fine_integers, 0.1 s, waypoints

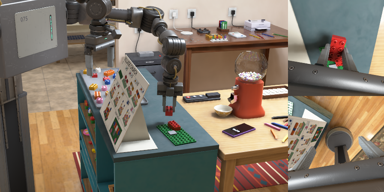R 456 -38 363, 0 0 -100, 0 -100 0, 110. L 517 383 72, -1 1 -100, 88 47 -1, 30. Base. Camera 1295 -1184 803, -47 81 -36, 86 51 2
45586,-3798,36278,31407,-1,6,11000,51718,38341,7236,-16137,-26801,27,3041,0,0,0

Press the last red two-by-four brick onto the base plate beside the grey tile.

45561,-3803,36272,31415,2,4,11000,58045,33298,7224,-12912,-28536,15,29,10,1,-3
